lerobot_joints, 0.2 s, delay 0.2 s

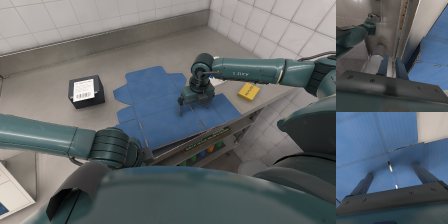R joints 61 60 -79 103 -108 79 -132, 432 -297 15, 1 0 -100, -8 -100 0, 110. L joints 90 12 -115 124 -115 57 27, 268 -41 44, 5 -26 -96, 100 -3 6, 20. Torso joints 488. Base. Head -24 51. Camera 98 -30 510, 57 -26 -78, -41 -91 0
{"right_j1.pos": 61.1, "right_j2.pos": 59.6, "right_j3.pos": -79.0, "right_j4.pos": 103.0, "right_j5.pos": -107.7, "right_j6.pos": 79.1, "right_j7.pos": -131.8, "right_grip.pos": 100, "left_j1.pos": 90.2, "left_j2.pos": 11.7, "left_j3.pos": -115.2, "left_j4.pos": 123.7, "left_j5.pos": -115.1, "left_j6.pos": 56.9, "left_j7.pos": 27.4, "left_grip.pos": 18, "t1.pos": 488.1, "forward.pos": 0.0, "left.pos": 0.0, "turn_left.pos": 0.0, "pan.pos": -24.2, "tilt.pos": 51.2}

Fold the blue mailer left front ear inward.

{"right_j1.pos": 60.4, "right_j2.pos": 59.2, "right_j3.pos": -79.7, "right_j4.pos": 102.3, "right_j5.pos": -108.2, "right_j6.pos": 78.6, "right_j7.pos": -132.7, "right_grip.pos": 100, "left_j1.pos": 90.1, "left_j2.pos": 21.6, "left_j3.pos": -118.9, "left_j4.pos": 121.0, "left_j5.pos": -110.6, "left_j6.pos": 46.3, "left_j7.pos": 13.2, "left_grip.pos": 45, "t1.pos": 488.4, "forward.pos": 0.1, "left.pos": 0.1, "turn_left.pos": 0.0, "pan.pos": -24.2, "tilt.pos": 51.2}
